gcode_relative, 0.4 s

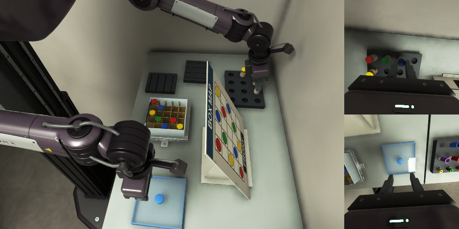R 276 -228 142, -1 0 -100, -1 -100 0, 46. L 607 208 57, 20 0 -98, 0 -100 0, 19. Base. Camera 392 -420 708, -11 58 -80, 99 11 -5

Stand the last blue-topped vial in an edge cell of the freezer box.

T2 G91 G1 X-13.1 Y1.8 Z50.3 A0.0 B0.0 C0.0 S14.6
